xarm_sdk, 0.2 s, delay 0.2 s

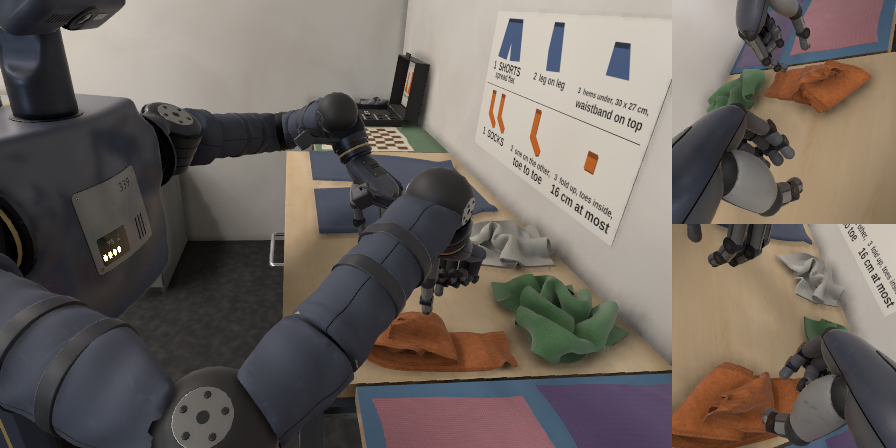R 563 77 242, 0 0 -100, 34 94 0, 21, tips 15 22 124, 15 72 125, 7 44 74, -10 40 66, -22 39 59. L 450 226 255, 0 -1 -100, -86 51 -1, 20, tips 15 -29 124, 21 -64 125, 4 -65 125, -13 -65 121, -27 -67 109. Base. Camera 511 -482 624, -16 88 -45, 98 19 4
right.set_servo_cartesian([563.2, 77.1, 242.1, -179.9, -0.1, 160.0])
right.set_gripper_position(187)
right.move_thumb(15.3, 21.7, 124.3)
right.move_index(15.1, 71.8, 125.3)
right.move_middle(6.6, 43.9, 73.7)
right.move_ring(-9.9, 40.1, 65.8)
right.move_little(-21.5, 38.7, 59.4)
left.set_servo_cartesian([449.8, 226.1, 255.1, -179.7, -0.2, -120.7])
left.set_gripper_position(181)
left.move_thumb(15.0, -28.9, 124.2)
left.move_index(20.6, -64.1, 125.4)
left.move_middle(4.0, -64.7, 125.3)
left.move_ring(-12.7, -65.4, 121.4)
left.move_little(-27.4, -67.4, 109.4)
base.move(0.0, 0.0, 0.0)

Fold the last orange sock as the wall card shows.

right.set_servo_cartesian([601.3, 85.6, 242.5, -179.9, 0.1, 143.1])
right.set_gripper_position(186)
right.move_thumb(15.2, 21.8, 124.3)
right.move_index(15.3, 71.1, 124.9)
right.move_middle(6.5, 44.0, 73.9)
right.move_ring(-9.9, 40.0, 65.8)
right.move_little(-21.1, 38.9, 59.1)
left.set_servo_cartesian([449.9, 226.0, 255.1, -179.7, -0.2, -120.7])
left.set_gripper_position(182)
left.move_thumb(15.5, -28.5, 124.5)
left.move_ring(-12.7, -65.6, 121.3)
left.move_little(-27.3, -67.4, 109.4)
